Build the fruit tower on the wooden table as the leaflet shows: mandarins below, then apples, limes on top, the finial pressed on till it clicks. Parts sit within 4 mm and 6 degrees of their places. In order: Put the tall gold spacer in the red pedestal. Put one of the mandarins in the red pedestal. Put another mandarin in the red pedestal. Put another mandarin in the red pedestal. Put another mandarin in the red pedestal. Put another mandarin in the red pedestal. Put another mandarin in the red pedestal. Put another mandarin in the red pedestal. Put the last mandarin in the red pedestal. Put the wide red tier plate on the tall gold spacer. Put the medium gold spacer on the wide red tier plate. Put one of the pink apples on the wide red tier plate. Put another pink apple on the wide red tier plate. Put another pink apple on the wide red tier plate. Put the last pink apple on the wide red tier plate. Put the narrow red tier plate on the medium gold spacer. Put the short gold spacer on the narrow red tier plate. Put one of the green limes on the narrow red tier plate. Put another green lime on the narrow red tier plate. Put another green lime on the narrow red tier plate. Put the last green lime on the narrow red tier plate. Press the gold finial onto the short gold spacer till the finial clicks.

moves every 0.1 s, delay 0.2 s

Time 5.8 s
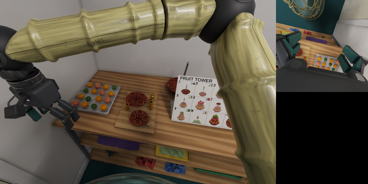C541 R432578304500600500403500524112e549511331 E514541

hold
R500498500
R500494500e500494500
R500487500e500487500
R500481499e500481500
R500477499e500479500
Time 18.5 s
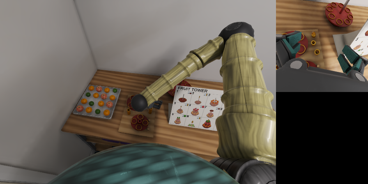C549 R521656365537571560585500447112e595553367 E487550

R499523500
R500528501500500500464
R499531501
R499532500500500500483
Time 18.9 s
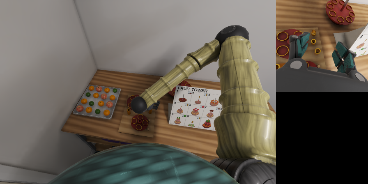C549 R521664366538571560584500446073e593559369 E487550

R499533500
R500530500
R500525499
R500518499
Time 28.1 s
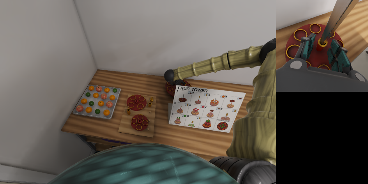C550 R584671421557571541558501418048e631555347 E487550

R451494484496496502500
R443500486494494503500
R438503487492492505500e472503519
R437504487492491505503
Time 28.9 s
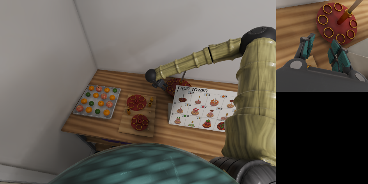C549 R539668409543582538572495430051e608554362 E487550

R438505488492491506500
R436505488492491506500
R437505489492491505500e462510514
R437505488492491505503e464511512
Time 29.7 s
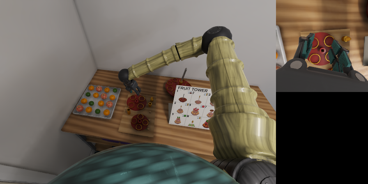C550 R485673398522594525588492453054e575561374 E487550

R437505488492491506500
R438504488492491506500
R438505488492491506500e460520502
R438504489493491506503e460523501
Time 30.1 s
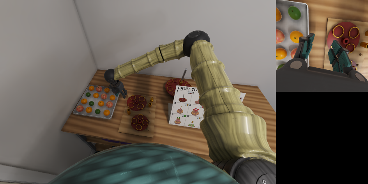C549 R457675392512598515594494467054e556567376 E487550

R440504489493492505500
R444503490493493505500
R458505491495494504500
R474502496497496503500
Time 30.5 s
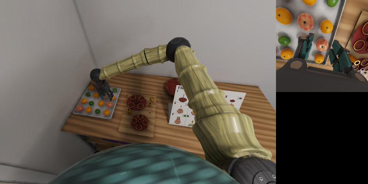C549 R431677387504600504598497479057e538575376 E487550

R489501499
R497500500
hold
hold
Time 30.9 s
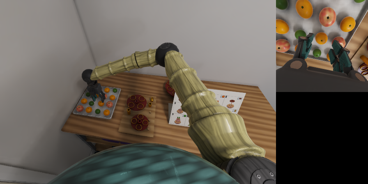C550 R421678385501600500599499484057e533577375 E487550

hold
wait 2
R501500500
hold
hold
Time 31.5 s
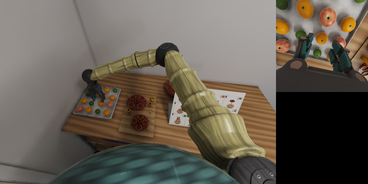C549 R421678385500600500599500484057e533577375 E487550

hold
R499504500
R499510500
R499519500
R499525500
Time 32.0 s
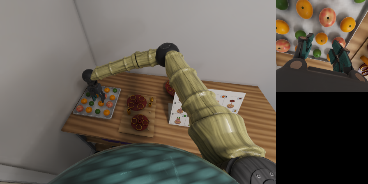C549 R421679385500600500599500484057e533579375 E487550

R499526500
R499522501
R500515499500499501500
R500508499500499501485
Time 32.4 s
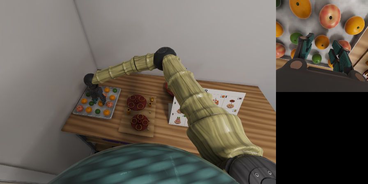C549 R421689385501600500599499484057e531585374 E487550

hold
hold
hold
R500499500
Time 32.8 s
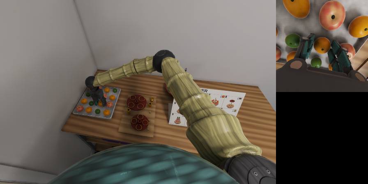C549 R421692385500600500599500485046e531586374 E487550

R500493500
R500485500500500500495
R502474501
R507467502
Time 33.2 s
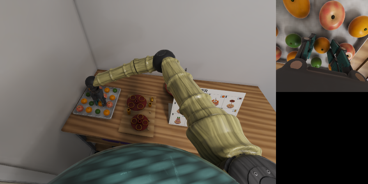C550 R421690385500600500599500485045e531584374 E487550

R521470505500499500500e526481504
R536478508500497500500e538486504
R551487512499496500500e549489504
R559492514499496499500e556489501
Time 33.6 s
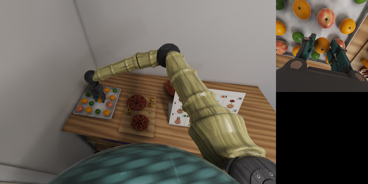C549 R427679387499600501599501486045e542577376 E487550

R562495514499495499500e556492499
R563494515500495499500e557490496
R563497514500495499500
R563495515500495500500
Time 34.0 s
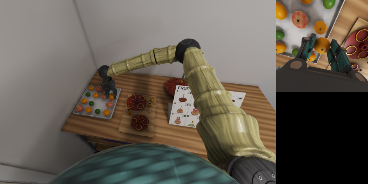C550 R452674393499600500600501493045e566572375 E487550

R563496514499495500500
R564495515499496499500
R562495514500496499500e551495483
R562495514500495499500e550497481
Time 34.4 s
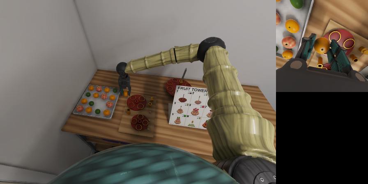C550 R479673399499600500600501500045e590568370 E487550

R562495514500495499500e549498479
R562494516500495500500
R562496514500495500500
R562495514500496500500
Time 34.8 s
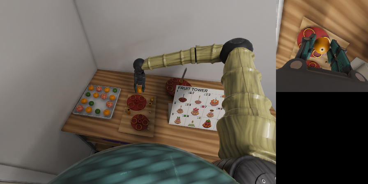C550 R506671406500600500600500508045e612568361 E487550

R562494514500496499500
R562495514500495499500e536500474
R562495515500495499500e535502473
R562495514499495499500e533503473
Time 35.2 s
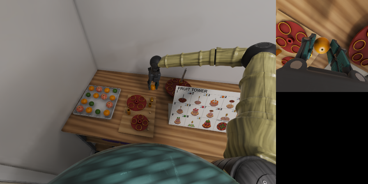C549 R534669412500600500599500515045e629566350 E487550

R557498513500496500500
R549505511500497500500
R533512508500497499500
R518518504
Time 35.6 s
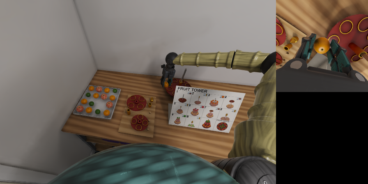C549 R559669418499600500598501521045e641568339 E487550

R506519501
R501514500
R499507500
hold
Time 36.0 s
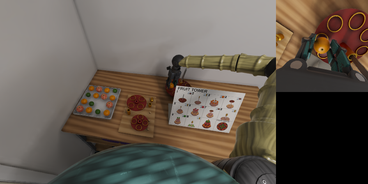C550 R567676420500600500597500523045e641570339 E487550

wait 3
R499498499
R498498499
hold
hold
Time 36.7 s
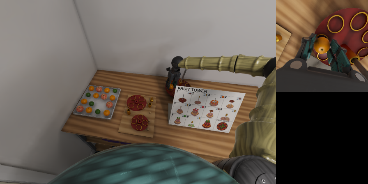C550 R567677420500600500597500523045e641570339 E487550

hold
R499502499
R499504500
R499507501
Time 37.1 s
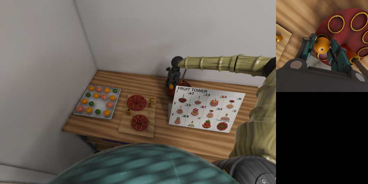C549 R566677420500600500597500523045e641570340 E487550

R499509501
R499508500
R499505499501500500510
R499502499500500500509
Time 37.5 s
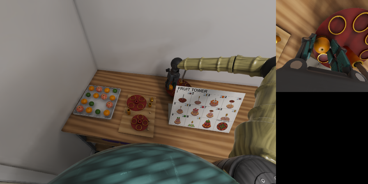C550 R566681420500600500597500523045e640572340 E487550

R500500499500500500500
hold
R499498500
R499493500
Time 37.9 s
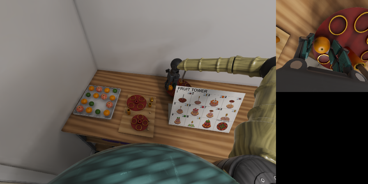C550 R566681420500600500597500523054e640572340 E487550

R498486499
R495477499
R487472500500501500500
R471478501500502500500e490494509
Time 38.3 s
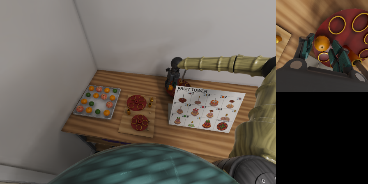C550 R565676420500600500597500523054e641570340 E487550

R456489501500504500500e480498518
R444497501500504500500e470501526
R438501501500505500500
R436504500500505500500
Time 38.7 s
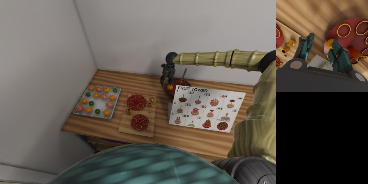C550 R548669420499600500598500519054e633567346 E487550

R436503500500505500500
R437503501500505500500
R436503501500505500500
R436503500500505500500e454507523
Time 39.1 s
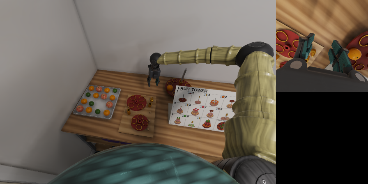C549 R521671421500600500599500511054e614567360 E487550

R437503500501505500500
R438504500501505500500
R437503500500505501500
R437503501500505501500
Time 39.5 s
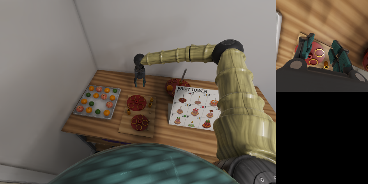C549 R494673421501600500600499503054e592570369 E487550

R436503501501505500500
R436504500501505500500
R437504500501505500500e445512507
R437503500501505501500
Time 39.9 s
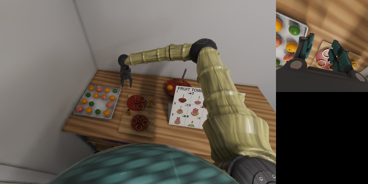C549 R466675421500600500600500495054e568573375 E487550

R437503501501505501500
R440503501501504500500
R444503500500504500500
R457502501501503501500
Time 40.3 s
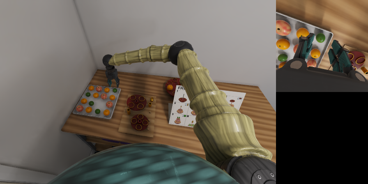C549 R439675421500600500599500488054e543577376 E487550

R474501501501502501500
R488500500
hold
R500500500
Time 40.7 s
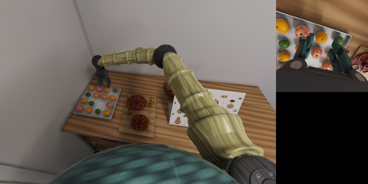C549 R426676421500600500599500485054e530580374 E487550

hold
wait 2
R501500500
hold
R501500500
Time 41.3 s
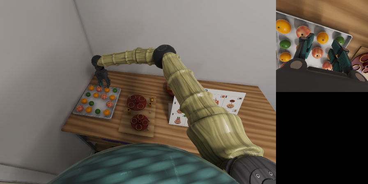C549 R426676422500600500599500485054e530580375 E487550

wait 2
R500500500
R500503500
R500508500
R500515500
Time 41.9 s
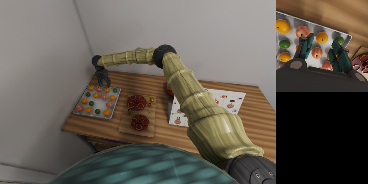C549 R427676422500600500599500485054e531580375 E487550

R500523500
R499527500
R499527500
R500520500500500500503
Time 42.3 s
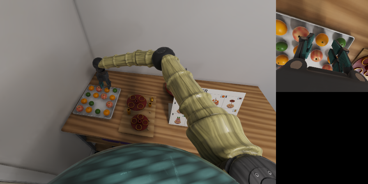C549 R427684422500600500599500485054e528585374 E487550

R501512500500500500503
R501505500501500500485
hold
hold
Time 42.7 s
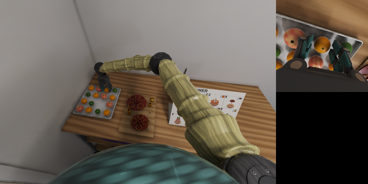C549 R427692422500600500599500485057e527589373 E487550

hold
hold
hold
R500496500500500500495
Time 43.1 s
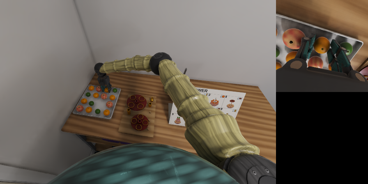C549 R427692422500600500599500485046e527589373 E487550

R499490500
R501480500
R503470500
R512468501500501500500
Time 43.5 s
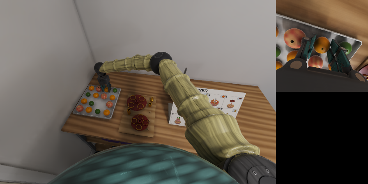C550 R426689422500600500599500485045e528586373 E487550

R526474503499503500500
R542482504499504500500
R553489506499504500500
R560494506499504500500
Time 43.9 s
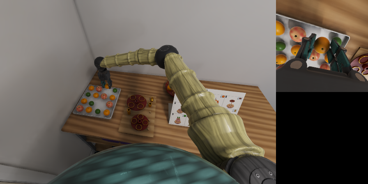C549 R435677423500600501598501482045e541577376 E487550

R563495506499505499500e556494499
R562496505499505499500
R562496506499505500500
R563496506500505500500
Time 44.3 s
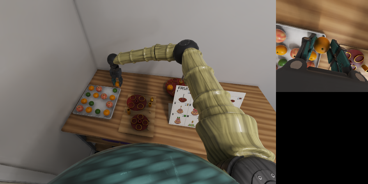C549 R460674425500600500597500476045e564574376 E487550

R563494506500505500500
R562495506499505499500
R562495506499505499500
R561495506500505499500e547498484
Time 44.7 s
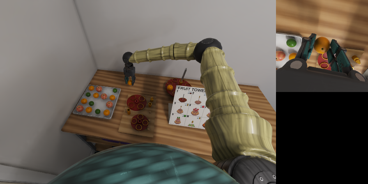C549 R487672428499600501595501468045e587570371 E487550

R561495506500505500500e546498482
R562496505500505500500e545496480
R562495506500505500500e540497481
R561494506499505499500e539498479
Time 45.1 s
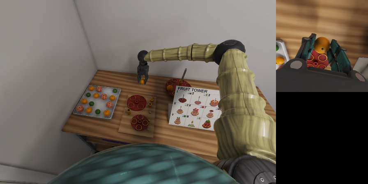C549 R514671431499600500592501461045e607569363 E487550

R561495506499505499500e537498478
R562495506500505499500
R562494506500505500500
R558496505500504500500
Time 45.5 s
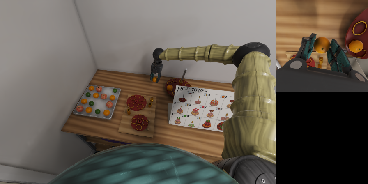C550 R540668434500600500589500455045e623567354 E487550

R552501504500504499500
R539508504500503499500
R523516502500502499500
R510520500
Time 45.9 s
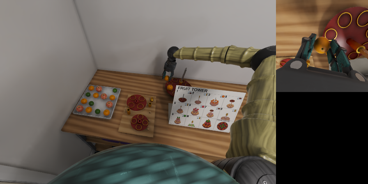C549 R564668436500600500586500449045e633568346 E487550

R503517500
R500509500
R499503500
hold
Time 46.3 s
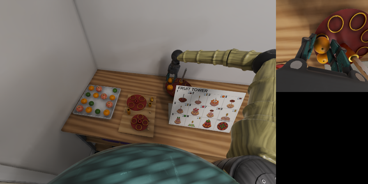C550 R569676436500600500586500448045e633570347 E487550

R499499499
hold
R499500500
R499503500
R499506500
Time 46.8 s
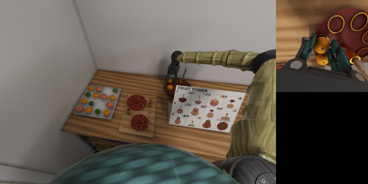C550 R569676436500600500586500448045e633570347 E487550

R500508500
R500508500
R500505500
R500502500500500500510
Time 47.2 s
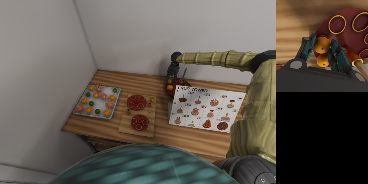C550 R569679437500600500586500448045e632572348 E487550

hold
R499500499
Re503503498
R499496500
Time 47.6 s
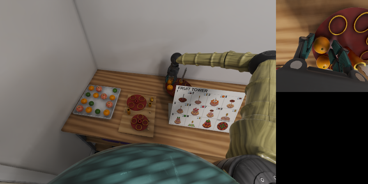C549 R569680437500600500586500448055e632572348 E487550

R500489500
R497481500
R492474498
R480474496500499500500
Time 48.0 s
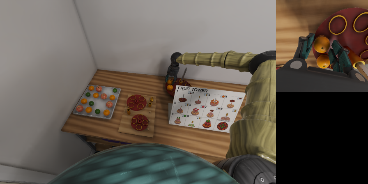C550 R569678437500600500586500448055e633571347 E487550

R464483493500497500500e491495507
R450494491500496500500
R442501490500496500500
R438503489500496500500
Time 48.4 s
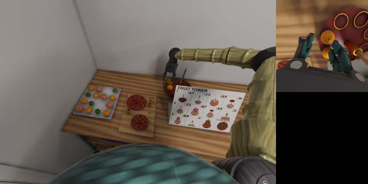C549 R558669435500600500587500451055e629568350 E487550

R437504488500496500500
R438504488500496500500e466505521
R437504488500496501500
R438504489500496501500
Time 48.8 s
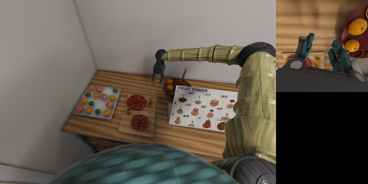C549 R532671430500600500590500456055e615568359 E487550

R438503489500495500500
R437504488500495500500
R438504488500496500500
R439504489500496501500e456508515
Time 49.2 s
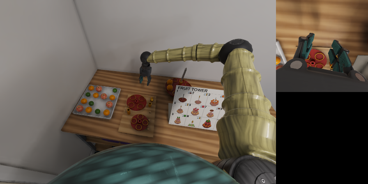C550 R505672425500600500593500462055e597568368 E487550

R438504489500496501500e455509513
R438504489500496500500e452507512
R438504488500495500500e449507510
R437504488501495500500e448506508
